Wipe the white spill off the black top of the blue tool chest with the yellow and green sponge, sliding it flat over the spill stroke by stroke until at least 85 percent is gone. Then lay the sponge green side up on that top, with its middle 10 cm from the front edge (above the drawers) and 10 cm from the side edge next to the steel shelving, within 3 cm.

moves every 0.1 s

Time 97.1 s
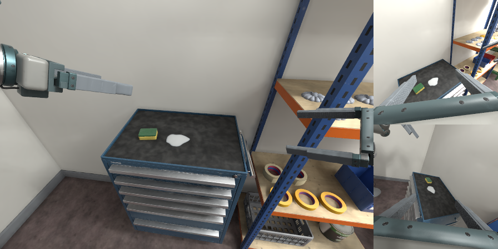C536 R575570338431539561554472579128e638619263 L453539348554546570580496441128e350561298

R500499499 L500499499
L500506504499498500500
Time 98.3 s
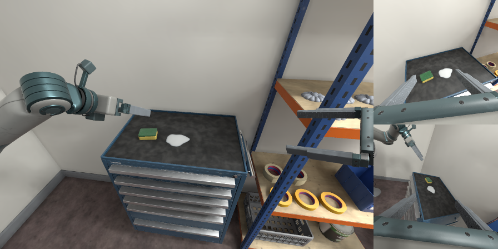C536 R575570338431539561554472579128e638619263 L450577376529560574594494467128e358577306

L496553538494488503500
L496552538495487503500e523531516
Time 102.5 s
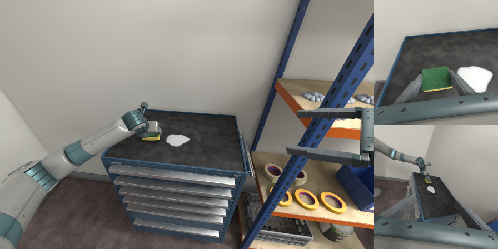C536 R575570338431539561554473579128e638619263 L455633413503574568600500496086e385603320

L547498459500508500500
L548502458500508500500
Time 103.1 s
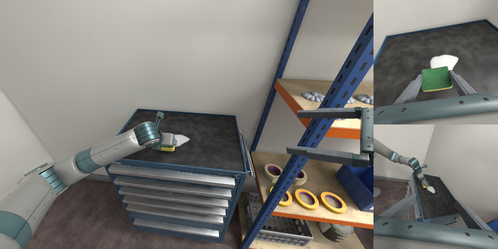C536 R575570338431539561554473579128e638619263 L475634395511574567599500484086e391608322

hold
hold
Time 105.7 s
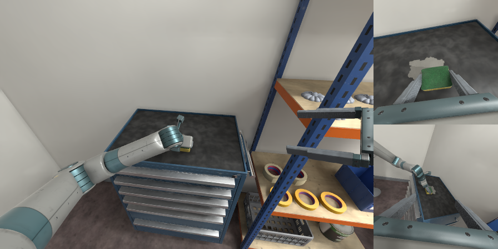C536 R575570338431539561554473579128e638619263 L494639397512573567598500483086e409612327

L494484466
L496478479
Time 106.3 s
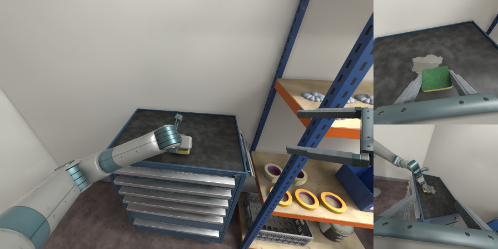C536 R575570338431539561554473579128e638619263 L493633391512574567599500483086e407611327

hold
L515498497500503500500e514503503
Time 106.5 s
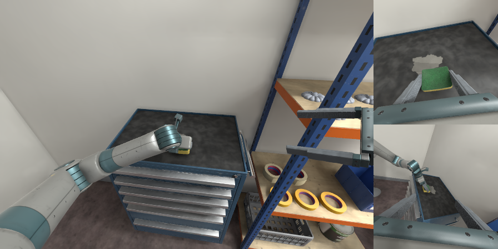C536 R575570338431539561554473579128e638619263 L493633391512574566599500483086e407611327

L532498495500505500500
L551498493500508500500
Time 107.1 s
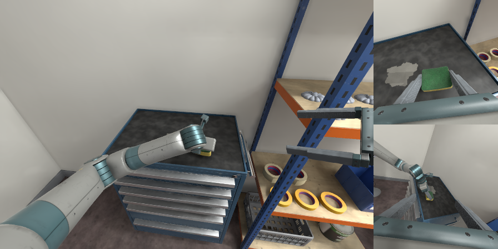C536 R575570338431539561554473579128e638619263 L522632387521574563595500468086e426611333

L570498490500511499500
L560503491501510499500
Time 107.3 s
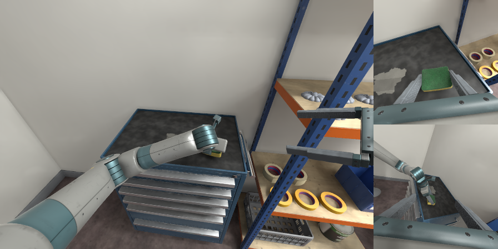C536 R575570338431539561554473579128e638619263 L534632386525574562592500462086e435611334

L547510493501508499500
L531517495
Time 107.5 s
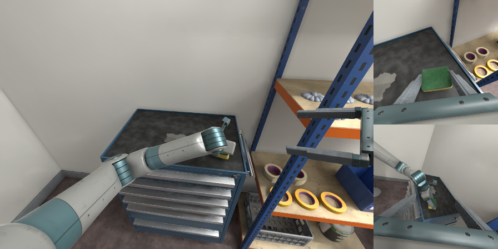C536 R575570338431539561554473579128e637619263 L542634385528574561591500458086e441611334

L518520496500503499500
L508516497
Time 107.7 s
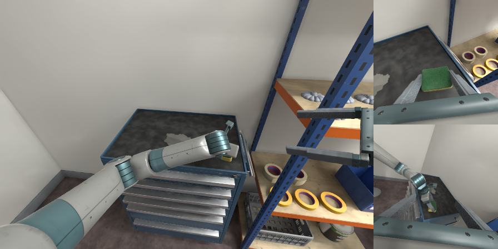C536 R575570338431539561554473579128e637619263 L545638384529574561590500457086e444612333

hold
hold
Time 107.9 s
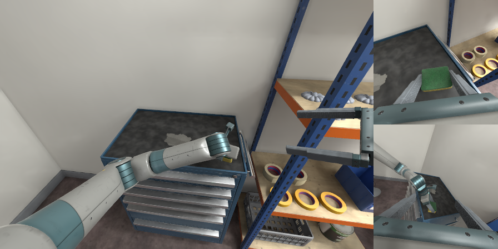C536 R575570338431539561554472579128e638619263 L545639384530574561590500456086e444613333

hold
L499500499500500500531
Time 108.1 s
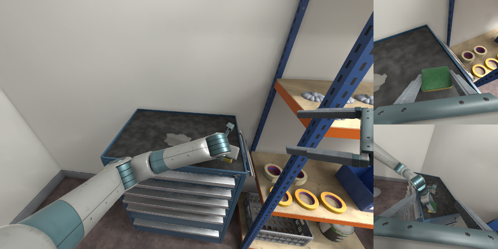C536 R575570338431539561554473579128e638619263 L545639384530574561590500456087e444613333

hold
hold
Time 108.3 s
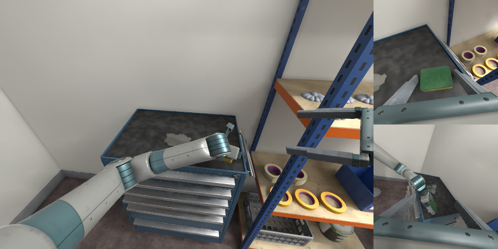C536 R575570338431539561554473579128e638619263 L545639384530574561590500456117e444613332

hold
L499497498
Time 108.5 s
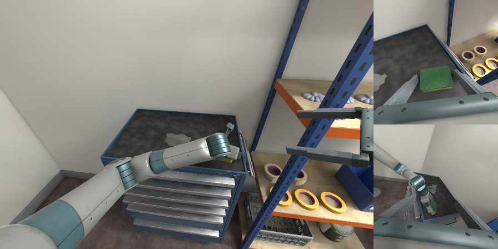C536 R575570338431539561554473579128e638619263 L545639384530574561590500456117e444613332

L496488493
L492476487499500500506
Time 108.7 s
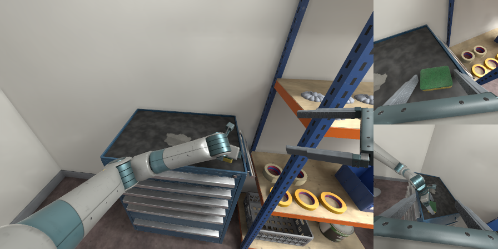C536 R575570338431539561554473579128e638619263 L545638383530574561590500456119e444613333

L484463482499500501500
L477455480498500501503e491483510
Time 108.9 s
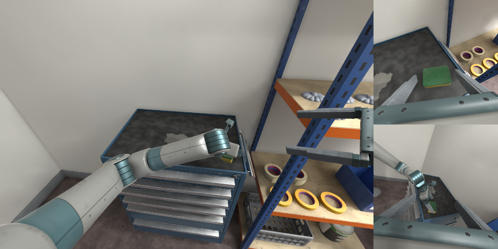C536 R575570338431539561554473579128e637619263 L542631380529574560590500456126e443611334

L470452481498500501500e487482510
L466453484498500501500e484481510
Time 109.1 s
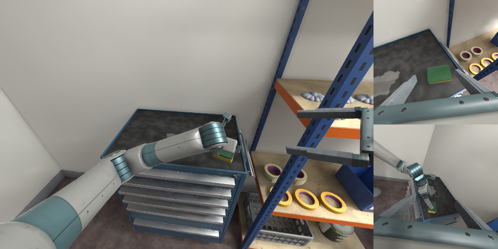C536 R575570338431539561554473579128e638619263 L537623377529575559590500456126e441608336

L468460487498500501500e485482509
L473469490
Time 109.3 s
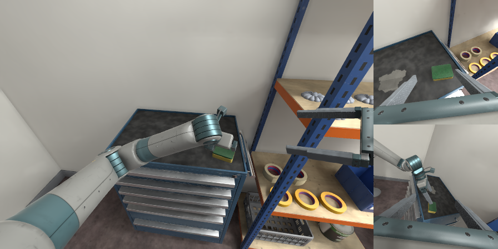C536 R575570338431539561554473579128e638619263 L532616375529576559590500456126e438605337

L483481494
L491490497
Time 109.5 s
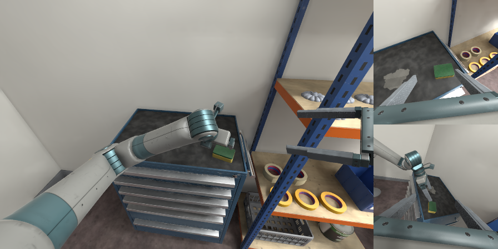C536 R575570338431539561554473579128e638619263 L530614374529576558590500456126e436603338

hold
hold
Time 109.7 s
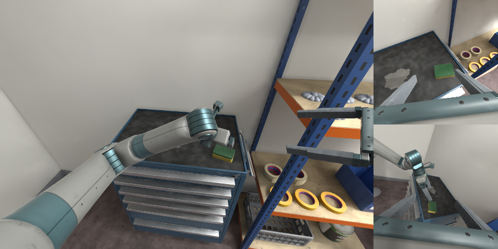C536 R575570338431539561554473579128e638619263 L530613374529576558590500456126e436602338

hold
hold
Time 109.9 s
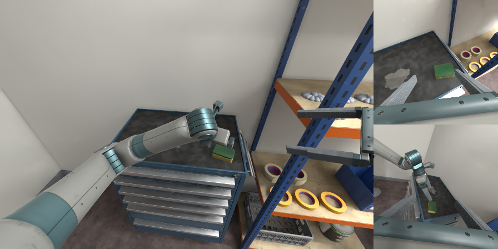C536 R575570338431539561554473579128e638619263 L529613374529576558590500456126e436602338

hold
hold
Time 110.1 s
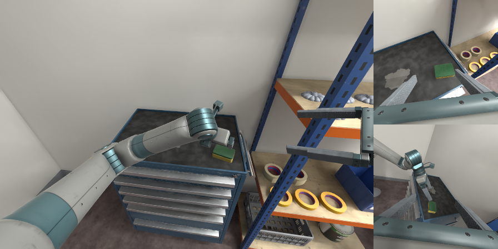C536 R575570338431539561554473579128e638619263 L529613374529576558590500456126e436602338

L498499499
hold
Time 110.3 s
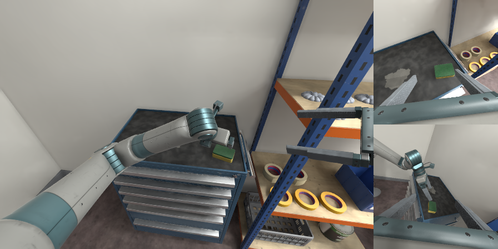C536 R575570338431539561554473579128e638619263 L529613374528576558590500456126e436602338

hold
hold
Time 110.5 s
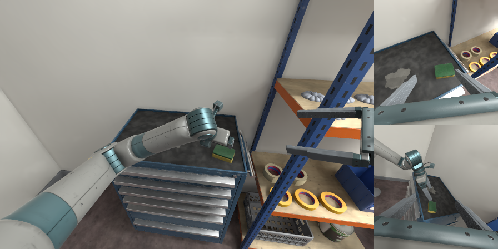C536 R575570338431539561554473579128e638619263 L529613374528576558590500456126e436602338

hold
hold
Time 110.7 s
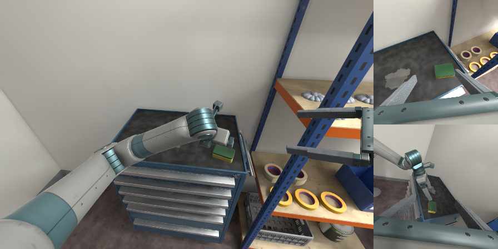C536 R575570338431539561554473579128e638619263 L529613374529576558590500456126e436602338

hold
hold
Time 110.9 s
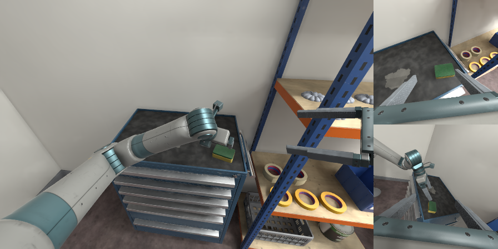C536 R575570338431539561554473579128e638619263 L529613374528576558590500456126e436602338

hold
hold
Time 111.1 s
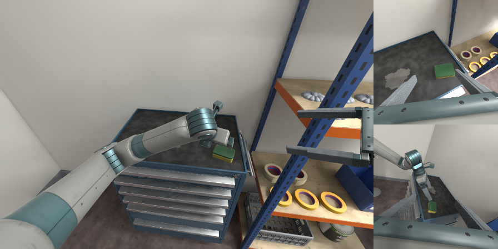C536 R575570338431539561554473579128e638619263 L529613374528576558590500456126e436602338

hold
hold
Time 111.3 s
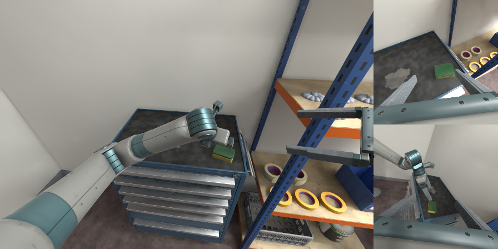C536 R575570338431539561554473579128e638619263 L529613374528576558590500456126e436602338

hold
hold
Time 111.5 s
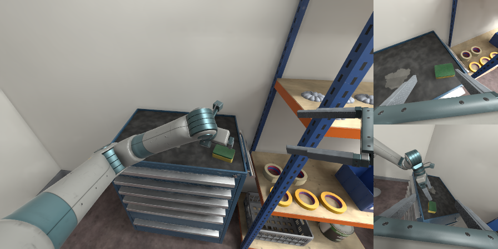C536 R575570338431539561554473579128e638619263 L529613374528576558590500456126e436602338

done
